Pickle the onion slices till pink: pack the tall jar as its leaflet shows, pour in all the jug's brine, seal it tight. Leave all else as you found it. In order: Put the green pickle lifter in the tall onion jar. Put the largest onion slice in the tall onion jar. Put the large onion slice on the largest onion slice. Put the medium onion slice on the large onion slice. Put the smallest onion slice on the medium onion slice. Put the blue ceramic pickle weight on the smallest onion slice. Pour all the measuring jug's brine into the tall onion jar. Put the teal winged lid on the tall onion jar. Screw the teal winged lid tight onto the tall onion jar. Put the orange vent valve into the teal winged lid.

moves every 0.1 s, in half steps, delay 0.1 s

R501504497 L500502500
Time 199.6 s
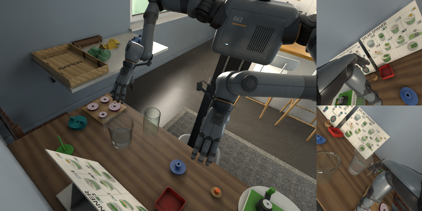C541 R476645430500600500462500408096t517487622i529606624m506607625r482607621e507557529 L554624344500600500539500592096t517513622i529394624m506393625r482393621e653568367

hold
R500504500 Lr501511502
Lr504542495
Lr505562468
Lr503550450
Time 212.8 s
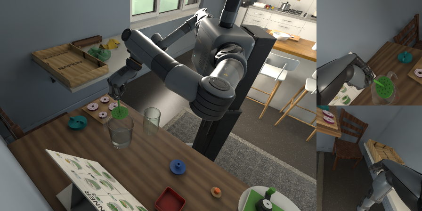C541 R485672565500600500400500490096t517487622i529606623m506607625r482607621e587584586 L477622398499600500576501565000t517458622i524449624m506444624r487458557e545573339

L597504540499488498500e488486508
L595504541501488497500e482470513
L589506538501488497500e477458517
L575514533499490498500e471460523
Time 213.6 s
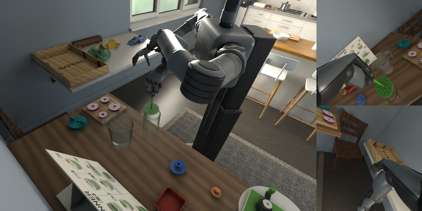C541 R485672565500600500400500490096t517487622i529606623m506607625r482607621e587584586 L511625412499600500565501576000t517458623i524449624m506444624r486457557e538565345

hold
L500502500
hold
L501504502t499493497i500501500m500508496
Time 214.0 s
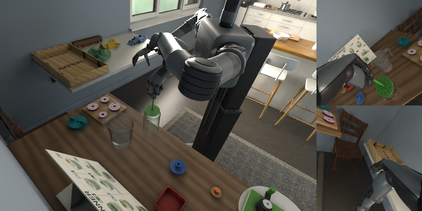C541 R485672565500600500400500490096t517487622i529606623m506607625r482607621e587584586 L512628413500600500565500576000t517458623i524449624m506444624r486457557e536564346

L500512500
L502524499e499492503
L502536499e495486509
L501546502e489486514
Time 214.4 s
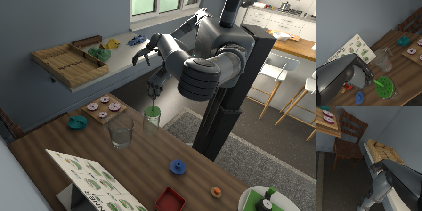C541 R485672565500600500400500490096t517487622i529606623m506607625r482607621e587584586 L512630413500600500565500576000t517458623i524449624m506444624r486457557e536565346

L499554503e485494514
L498558501e485506511
L500562500
L500560500
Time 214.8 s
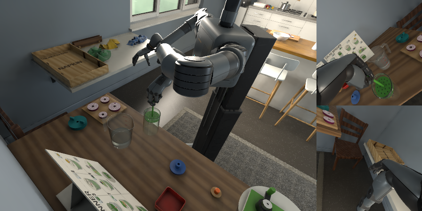C541 R485672565500600500400500490096t517487622i529606623m506607625r482607621e587584586 L512641413500600500565500576000t517458622i524449624m506444624r486457557e532566349

L501556502
L501554502
L501550502
L499544503
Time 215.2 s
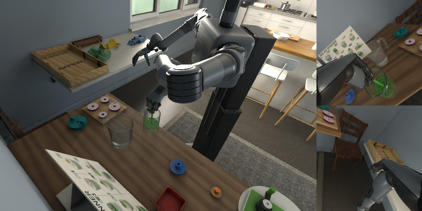C541 R485672565500600500400500490096t517487622i529606623m506607625r482607621e587584586 L512653413500600500565500576000t517458622i524449624m506444624r486457557e529573352

L500538500
L500534500
L500528500
L500522500
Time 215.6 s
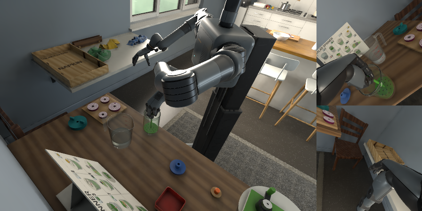C541 R485672565500600500400500490096t517487622i529606623m506607625r482607621e587584586 L512661413500600500565500576000t517458622i524449624m506445624r486457557e527578353

L500514500t501491497i500503498m500504498
hold
hold
hold
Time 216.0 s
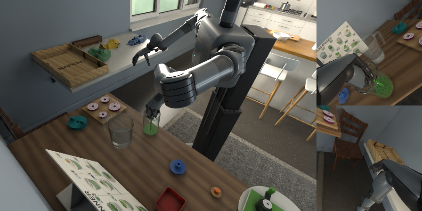C541 R485672565500600500400500490096t517487622i529606623m506607625r482607621e587584586 L512663414500600500565500576000t518458622i524450623m506445624r486457557e526580354

L499504498
hold
L499504498500500500500
hold
L500502500
hold
Lt500492497i500502499
Lt500493497i500501499
L499504498t500495497i500500501
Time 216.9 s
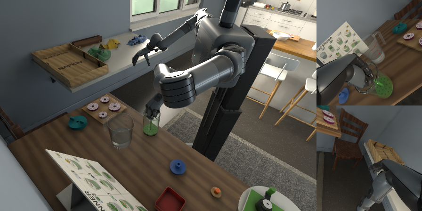C541 R485672565500600500400500490096t517487622i529606623m506607625r482607621e587584586 L512663414500600499565501576000t518458622i524450623m506444624r486457557e526580354

L499506498t499500498i500495501m500501499r500501502
L501506497t498509500i501489502m500496500r500502506
L501506497t498514501i501485502m500493501r500501506
Li501487502m500493501r500501506
Lt500510502i501494500m500491502r500501505
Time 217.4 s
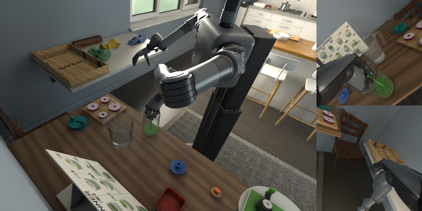C541 R485672565500600500400500490096t517487622i529606623m506607625r482607621e587584586 L512663413500600499565501576005t516463621i525439625m506443623r487459562e526580354

Lt501510502i500499499m500489502
L499506498t501510503i500501500m500488503
L499504498i500502500m500487503
L499500498t501510503m500486503
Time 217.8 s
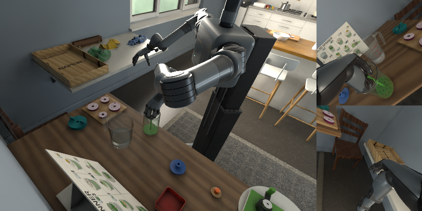C541 R485672565500600500400500490096t517487622i529606623m506607625r482607621e587584586 L512663414499600499565501576011t516466622i525434625m506443623r487460567e526580354

L499490498t501510502m500486503
L499470498t501510502m500487503
L499454498t501508501i500501500m500489502
L500450500502500499500t500502500
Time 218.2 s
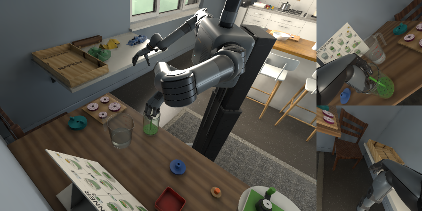C541 R485672565500600500400500490096t517487622i529606623m506607625r482607621e587584586 L512659413500600499565501576022t517473625i525436625m506432625r487460567e527577353

L502458499t500496499m500502500
L502478499t499494499m500508499
Lm500509499
hold
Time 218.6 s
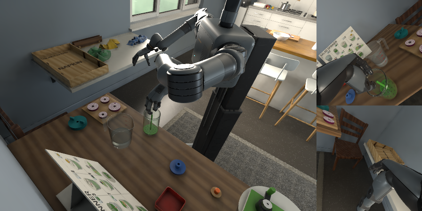C541 R485672565500600500400500490096t517487622i529606623m506607625r482607621e587584586 L512650413500600500565500576022t517472624i525437625m506431626r487460567e529572351

hold
L485480511500504500500t500503500i500497500m500497500
L466458523500508500500t500509500i501491500m500491500
L443464538500510500500t500514500i501486500m500486500
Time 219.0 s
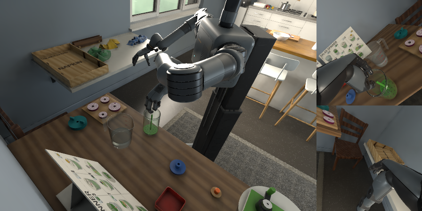C541 R485672565500600500400500490096t517487622i529606623m506607625r482607621e587584586 L511649414500600500565500576018t517471624i525436625m506436625r487460567e529571351

L425482551500512500500t500516500i502484500m500484500
L415494558500512500500t500517500i502483500m500483500
L413500559500512500500t500518500i502483500m500483500
L413506559500514500500t500517500i501485500m500484500
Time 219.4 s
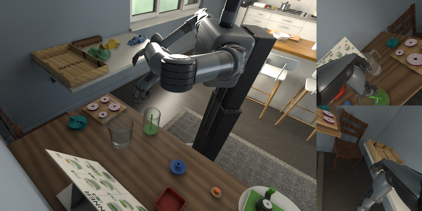C541 R485672565500600500400500490096t517487622i529606623m506607625r482607621e587584586 L496643424500600500571500570055t517489624i527417625m506417625r487460567e523569359

L415512558501514502500t500511499m500490499
L421532553501512502500
L428554548501512502500i500499500
L436572542503512501500i500499500
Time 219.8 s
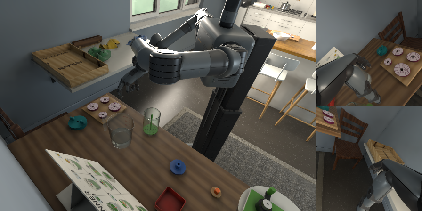C541 R485672565500600500400500490096t517487622i529606623m506607625r482607621e587584586 L478646436501600499578500563087t516505624i528402625m506401625r487460567e515572370

L438578538503512501500
L442582536501512502500
L447580537501512502500
L455576530501510502500
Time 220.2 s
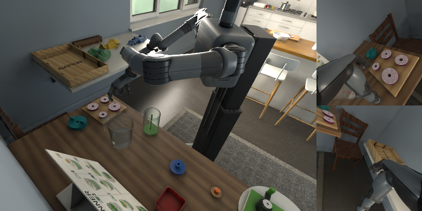C541 R485672565500600500400500490096t517487622i529606623m506607625r482607621e587584586 L464661445501600499583499556088t516506623i528401625m506401624r487460567e510581381

L463570524502508504500
L476564514501506502500
L487554506
L496534502
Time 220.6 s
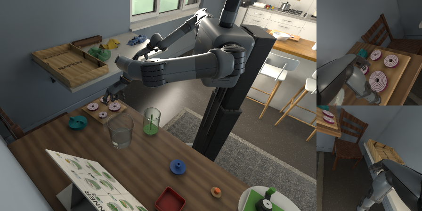C541 R485672565500600500400500490096t517487622i529606623m506607625r482607621e587584586 L456676451501600499586500550088t516506623i528401625m506401624r487460567e509589390

hold
L500504500501500502500
hold
hold
